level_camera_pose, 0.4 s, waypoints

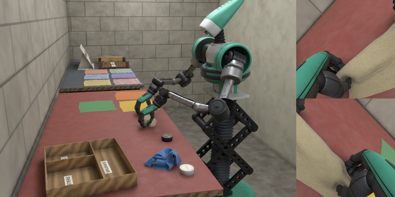R -29 626 1823, 0 100 -1, -94 0 -34, 34, tips 15 22 124, 21 71 125, 4 71 125, -13 71 122, -27 73 109. L -6 627 1615, 0 100 -1, 100 0 -1, 6, tips 16 -41 121, 21 -61 124, 4 -63 124, -13 -63 122, -27 -64 110. Base. Camera 641, 0 28 96, 100 0 0
R493656706500600499406500466034t500500500i500500500m500500500r500500500l500500500 L499657654500600499600500499006t500500500i500500500m500500500r500500500l500500500 B500500500

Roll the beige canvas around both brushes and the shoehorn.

R493657706500600499406500466035t500498500r500499500l500499500 L499657654500600499600500499012t499508503i500499501m500501501r500504500l500504500
